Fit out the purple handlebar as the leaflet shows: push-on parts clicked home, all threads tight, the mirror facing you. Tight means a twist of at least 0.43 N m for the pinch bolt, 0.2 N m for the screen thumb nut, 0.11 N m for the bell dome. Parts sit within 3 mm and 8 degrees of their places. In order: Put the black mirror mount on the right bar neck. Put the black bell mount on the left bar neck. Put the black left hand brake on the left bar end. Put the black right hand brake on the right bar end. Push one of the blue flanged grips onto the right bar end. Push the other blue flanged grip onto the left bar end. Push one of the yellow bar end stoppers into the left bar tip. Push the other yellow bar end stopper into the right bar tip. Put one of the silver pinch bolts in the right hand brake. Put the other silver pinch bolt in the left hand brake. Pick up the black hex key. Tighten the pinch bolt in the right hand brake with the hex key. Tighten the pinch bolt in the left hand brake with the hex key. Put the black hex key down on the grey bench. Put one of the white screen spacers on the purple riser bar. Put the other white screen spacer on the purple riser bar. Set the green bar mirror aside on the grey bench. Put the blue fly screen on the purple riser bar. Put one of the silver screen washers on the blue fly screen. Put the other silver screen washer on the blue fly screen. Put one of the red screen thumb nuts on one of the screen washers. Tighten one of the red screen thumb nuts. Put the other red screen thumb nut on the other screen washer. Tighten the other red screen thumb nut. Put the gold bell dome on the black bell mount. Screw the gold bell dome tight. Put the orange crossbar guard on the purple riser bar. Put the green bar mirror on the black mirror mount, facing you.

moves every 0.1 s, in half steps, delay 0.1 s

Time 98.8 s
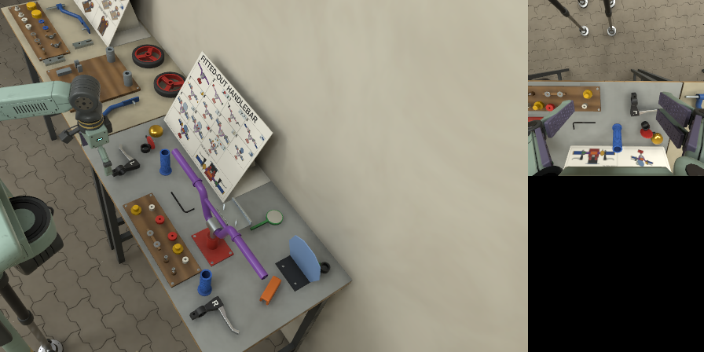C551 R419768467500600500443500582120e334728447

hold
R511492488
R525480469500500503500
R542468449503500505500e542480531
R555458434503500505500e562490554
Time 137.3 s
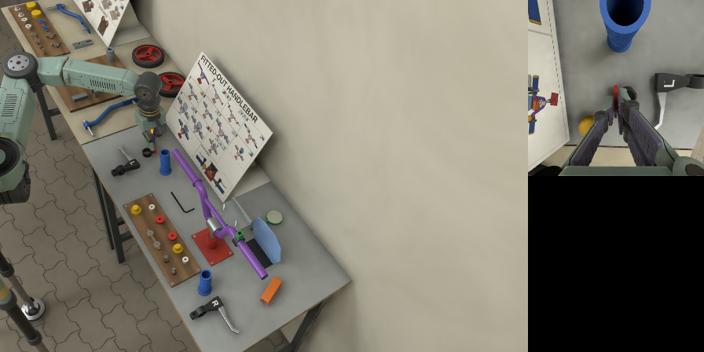C551 R447804518500600500421500439005e357745522

R502474501
R502480501
R500496500500502500500
R499512502
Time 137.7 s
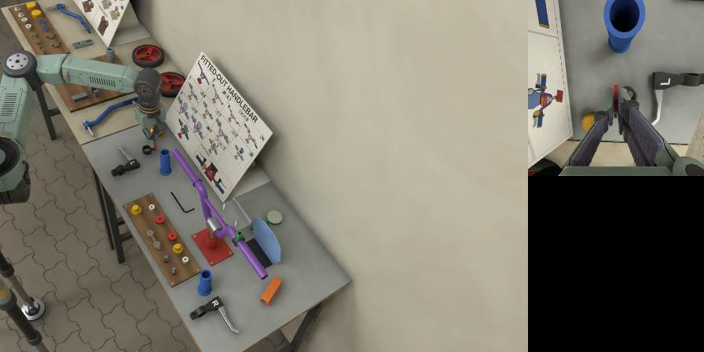C551 R448800518500600500421500439005e357744522

R499520502
R500518500
R500510500
R500504500
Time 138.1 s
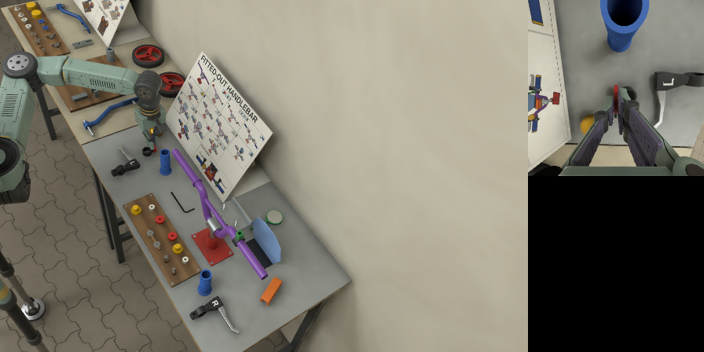C551 R447803518500600500420500440005e357745522

hold
hold
R500500500500500500514
hold
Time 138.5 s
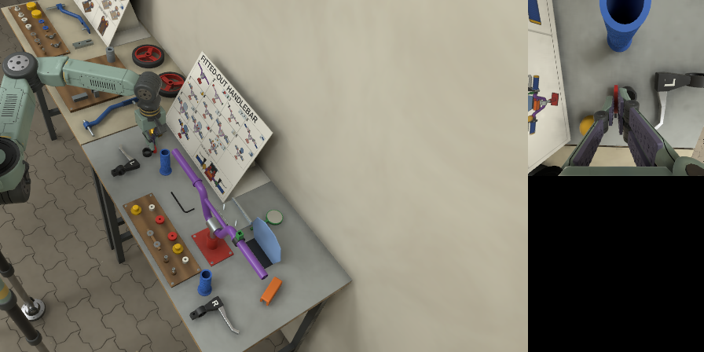C551 R447804518500600500420500440005e357745522

hold
hold
hold
hold
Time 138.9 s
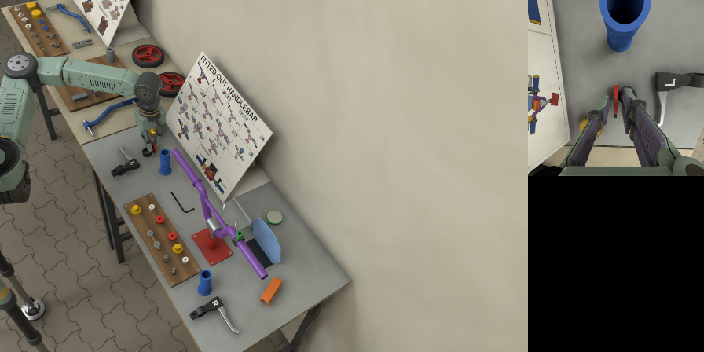C551 R447804518500600500420500440020e357745522

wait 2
R500470500
R500442500500500500503
R500450500500500500503
R500480500
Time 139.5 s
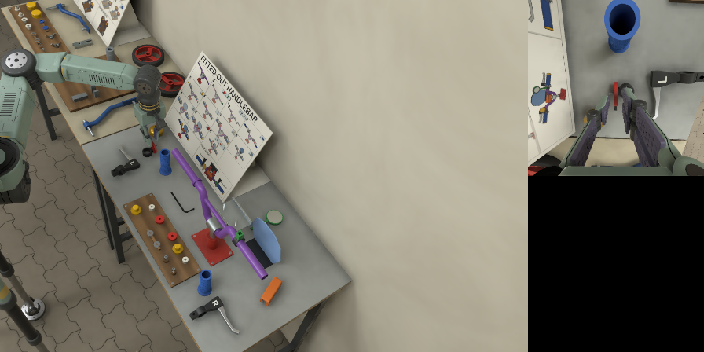C551 R447798518500600500420500440021e357742522

hold
R500498500
hold
R500500500
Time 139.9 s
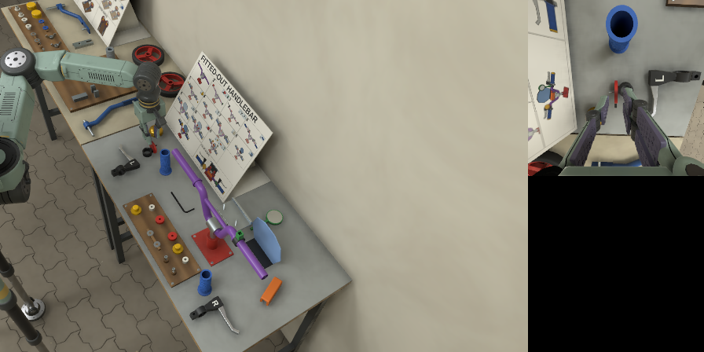C551 R447795518500600500420500440023e357741521

hold
hold
hold
R500514500
R500528500502500501500
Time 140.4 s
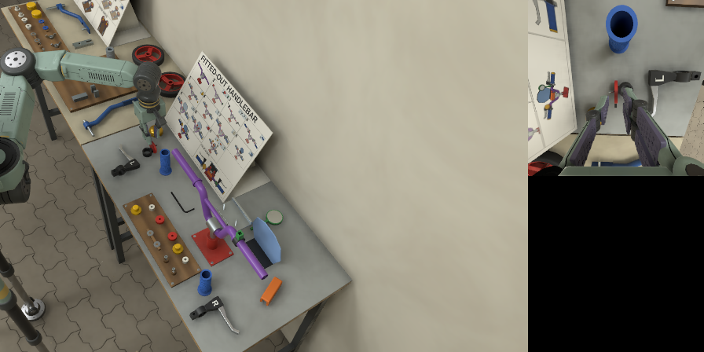C551 R447795518500600500420500440023e357741521

R500534500
R501532498
R500526500
R500518500
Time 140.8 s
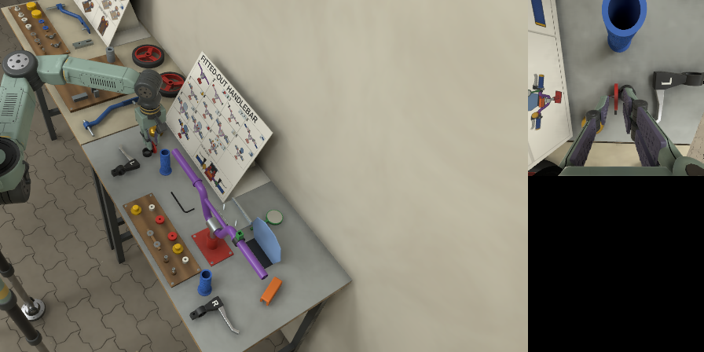C551 R447801518500600501420500440023e357744522

hold
hold
hold
R500500500500500500477
hold
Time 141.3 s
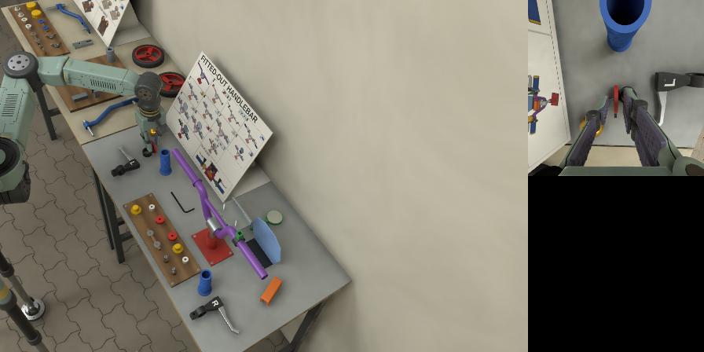C551 R447804518500600500420500440023e357745522

hold
hold
hold
hold
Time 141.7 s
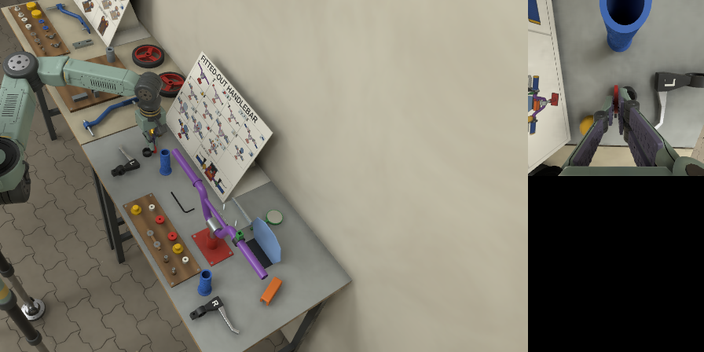C551 R447804518500600500420500440006e357745522

hold
hold
hold
hold
R500486500
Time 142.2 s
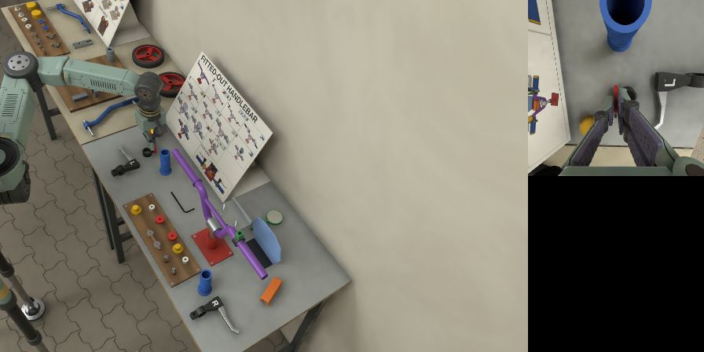C551 R447804518500600500420500440005e357745522

R500474500
R500480500
hold
R500510500
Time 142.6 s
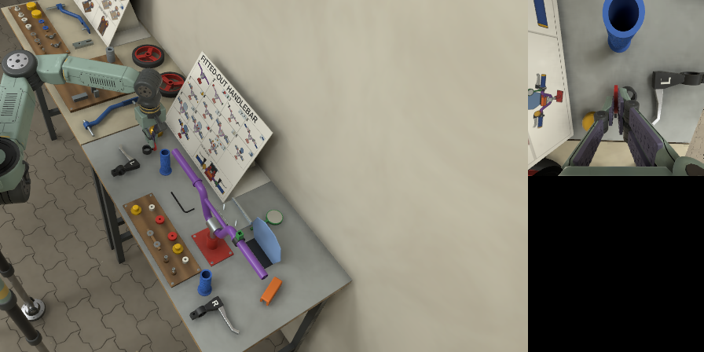C551 R447800518500600501420500440005e357743522

R500520500
R500520500
R500512500
hold
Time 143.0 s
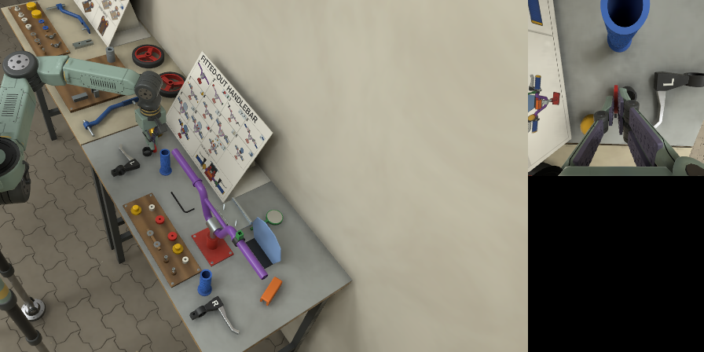C551 R447803518500600500420500440005e357745522

hold
R500496500
R500490500500492500500
R497490503500460500500
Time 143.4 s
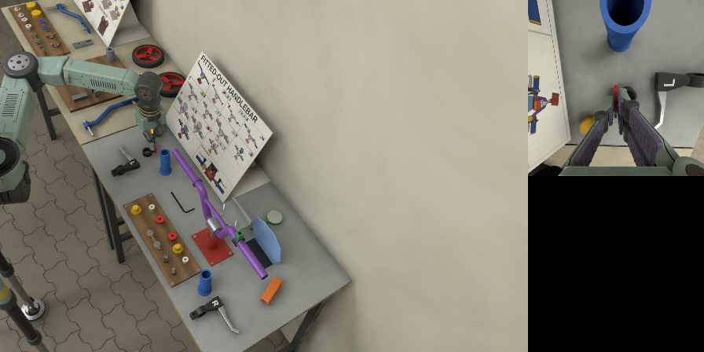C551 R447803518500600500420500439005e357745522

R495494506500426500500
R493498508500410500500
R493498508500406500500
R493500508500408500500
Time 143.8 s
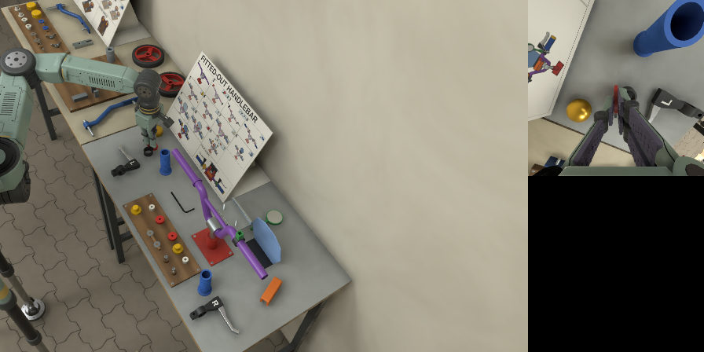C551 R446802519499600500462500407005e357741521

R493500508500412500500
R495504506500442500500
R497506503
R500508500
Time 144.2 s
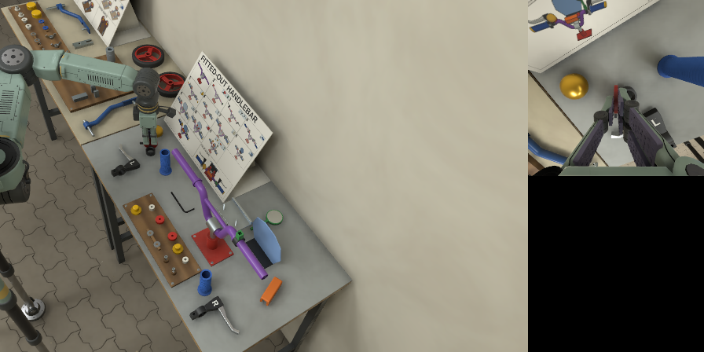C551 R445802520499600500512500401005e355738520

R501508498500500500500
hold
hold
hold
R499500502500500500514
